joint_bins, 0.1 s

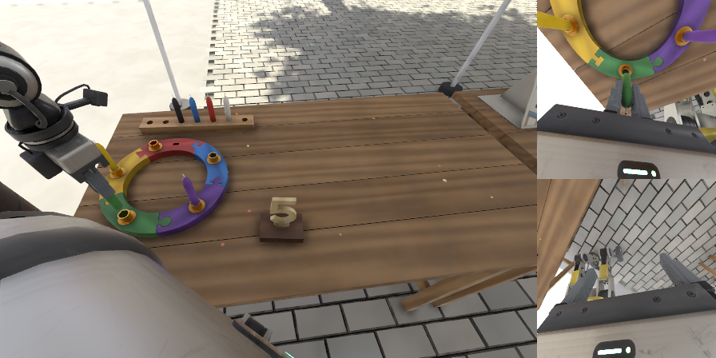R joints -6 104 31 120 -65 103 -142, 306 -352 287, 0 0 -100, 0 -100 0, 110. L joints 90 129 -92 140 -91 88 10, 165 429 125, 0 0 -100, -3 -100 0, 16. Torso joints 387. Base. Head 31 50. Camera 105 40 455, 55 33 -77, 52 -85 0

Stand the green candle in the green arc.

128 128 128 128 128 128 128 255 127 128 124 128 125 125 128 0 129 128 128 128 128 128
